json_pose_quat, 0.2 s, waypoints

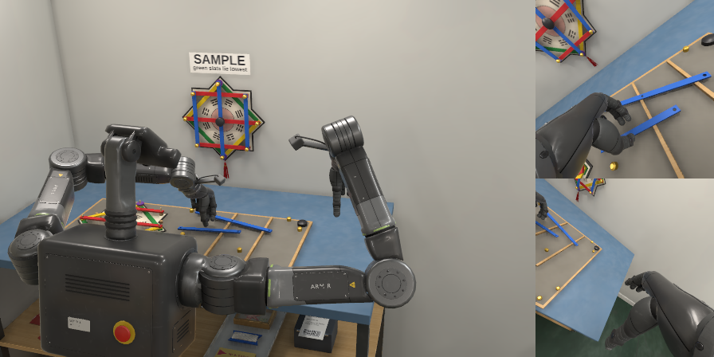R 365 -413 277, 0 0 -100, 100 0 0, 96, tips 15 -12 123, 21 106 124, 4 106 125, -13 107 122, -28 104 102. L 608 33 53, -2 -6 -100, -100 -5 2, 23, tips 15 -28 124, 23 -65 125, 6 -65 125, -9 -41 66, -21 -39 60. Base. Camera -836 -599 853, 88 27 -39, 28 -96 -3
{"right": {"position": [0.365, -0.413, 0.277], "rotation": [0.001, -0.707, -0.707, 0.000], "gripper": 0.096, "thumb": [0.015, -0.012, 0.123], "index": [0.021, 0.106, 0.124], "middle": [0.004, 0.106, 0.125], "ring": [-0.013, 0.107, 0.122], "little": [-0.028, 0.104, 0.102]}, "left": {"position": [0.608, 0.033, 0.053], "rotation": [0.028, 0.725, -0.688, 0.014], "gripper": 0.023, "thumb": [0.015, -0.028, 0.124], "index": [0.023, -0.065, 0.125], "middle": [0.006, -0.065, 0.125], "ring": [-0.009, -0.041, 0.066], "little": [-0.021, -0.039, 0.060]}, "base": [0.000, 0.000, 0.000]}

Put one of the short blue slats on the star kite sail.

{"right": {"position": [0.366, -0.413, 0.277]}, "left": {"position": [0.607, 0.033, 0.048], "rotation": [0.028, 0.721, -0.692, 0.015], "gripper": 0.022, "index": [0.023, -0.066, 0.125], "little": [-0.021, -0.039, 0.059]}}
